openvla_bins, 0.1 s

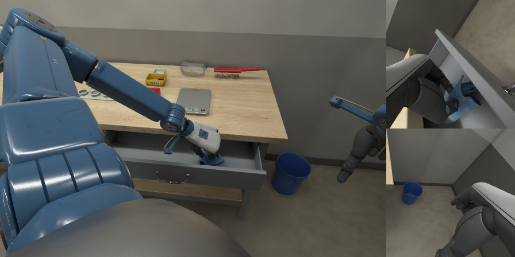R 458 93 584, 0 75 66, 79 -41 46, 136, tips 21 -16 175, 30 148 177, 6 149 178, -18 150 173, -40 147 146. L 59 121 924, 6 50 86, -98 -15 15, 0, tips 22 -51 174, 24 -82 175, 9 -61 94, -14 -58 84, -30 -58 76. Camera 1497, 0 -75 -67

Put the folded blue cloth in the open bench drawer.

128 128 128 128 128 128 255 128 128 128 128 128 128 128 128 128 128 128 128 128 128 128 129 128 125 121 125 127 0 128 132 130 128 125 129 128 127 126 128 128 127 128 127 127
